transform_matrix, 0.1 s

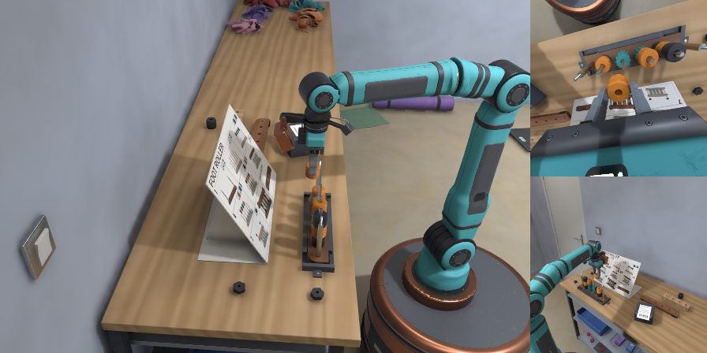R 483 306 1052, 1 -1 -100, -31 95 -1, 38. Base. Camera 178 1403 1824, 31 -75 -58, -93 -38 0
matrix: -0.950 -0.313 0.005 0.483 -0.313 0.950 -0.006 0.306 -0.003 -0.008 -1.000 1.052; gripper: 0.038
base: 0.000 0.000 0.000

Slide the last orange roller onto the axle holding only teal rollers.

matrix: -0.950 -0.312 -0.001 0.456 -0.312 0.950 -0.001 0.315 0.001 -0.001 -1.000 1.044; gripper: 0.028
